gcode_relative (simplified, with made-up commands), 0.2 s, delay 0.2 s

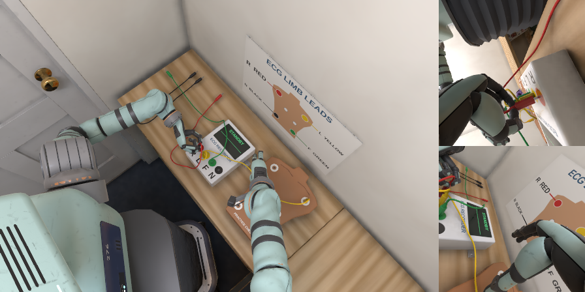R 450 195 153, 6 17 -98, 32 93 18, 81, tips 13 -10 103, 18 89 104, 3 90 105. L 308 339 96, 82 -33 -47, 32 94 -10, 0, tips 13 -31 90, 16 -45 92, 6 -38 53. Base. Camera 317 -25 1056, 5 34 -94, 97 -23 -3

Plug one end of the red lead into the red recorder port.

T2 G91 G1 X0.1 Y0.4 Z0.2 A0.0 B0.0 C0.0 S0.6
T2 M100 (thumb) -0.2 -2.1 -1.2
T2 M100 (index) 0.4 2.1 -1.2
